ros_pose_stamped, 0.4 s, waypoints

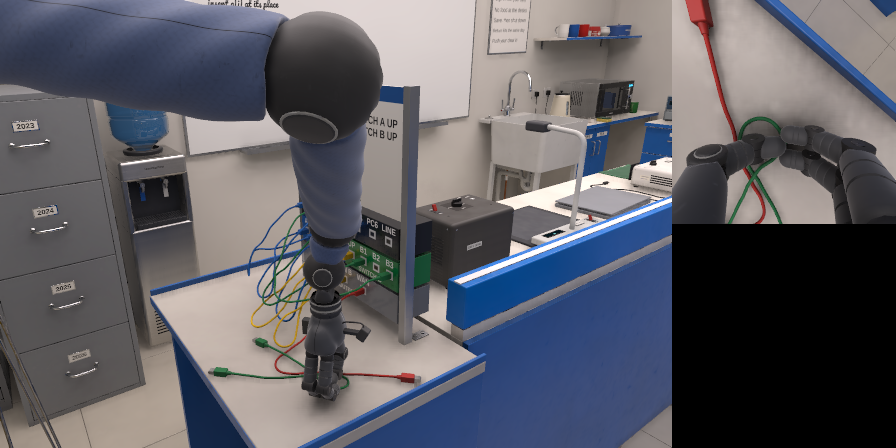R 652 -364 809, 0 -1 -100, -86 -52 0, 0, tips 0 -9 159, 15 5 160, -15 5 160. Base. Camera 182 -1051 1464, 55 76 -34, 80 -59 -2
pose: {position: {x: 0.6516, y: -0.3641, z: 0.8091}, orientation: {x: 0.871, y: -0.492, z: 0.003, w: 0.004}}
gripper: {position: 0.0000}
thumb: {thumb_x: 0.0000, thumb_y: -0.0093, thumb_z: 0.1590}
index: {index_x: 0.0152, index_y: 0.0055, index_z: 0.1603}
middle: {middle_x: -0.0152, middle_y: 0.0054, middle_z: 0.1605}
base: {forward: 0.0000, left: 0.0000, turn_left: 0.000}

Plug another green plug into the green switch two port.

pose: {position: {x: 0.6518, y: -0.3639, z: 0.8091}, orientation: {x: 0.871, y: -0.492, z: 0.003, w: 0.004}}
gripper: {position: 0.0298}
thumb: {thumb_x: 0.0000, thumb_y: -0.0273, thumb_z: 0.1583}
index: {index_x: 0.0152, index_y: 0.0257, index_z: 0.1595}
middle: {middle_x: -0.0152, middle_y: 0.0260, middle_z: 0.1596}
